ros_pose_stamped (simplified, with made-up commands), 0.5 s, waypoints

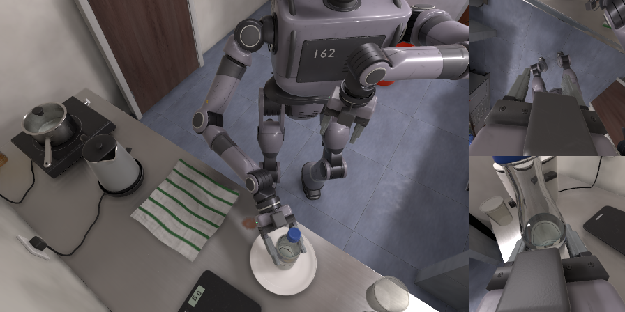R 627 -189 110, 87 31 -38, 35 -94 2, 67. L 385 -50 310, -1 0 -100, -46 -89 0, 65. Camera 813 -308 877, -55 -1 -83, 4 100 -4
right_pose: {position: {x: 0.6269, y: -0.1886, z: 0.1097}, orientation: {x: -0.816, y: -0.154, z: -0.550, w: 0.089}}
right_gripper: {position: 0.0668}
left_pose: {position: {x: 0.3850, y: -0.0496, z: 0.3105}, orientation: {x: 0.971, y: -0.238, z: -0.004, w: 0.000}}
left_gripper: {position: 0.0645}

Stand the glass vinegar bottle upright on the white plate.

right_pose: {position: {x: 0.6259, y: -0.1885, z: 0.1016}, orientation: {x: -0.815, y: -0.153, z: -0.551, w: 0.092}}
right_gripper: {position: 0.0570}
left_pose: {position: {x: 0.3842, y: -0.0493, z: 0.3108}, orientation: {x: 0.971, y: -0.238, z: -0.006, w: -0.001}}
